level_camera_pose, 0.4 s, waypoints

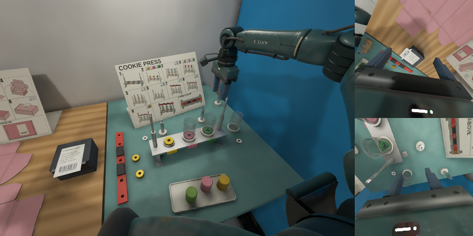R 178 324 531, 0 100 -1, -29 1 96, 58. L -452 216 185, 0 100 0, -74 0 67, 110. Base. Head -19 41. Camera 511, 0 66 75, 100 0 0
R545581383500600499471501596058 L387554296500600500426500567110 B500500500 E500500

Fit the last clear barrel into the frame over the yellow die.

R564581379500600500471500596058 E499500
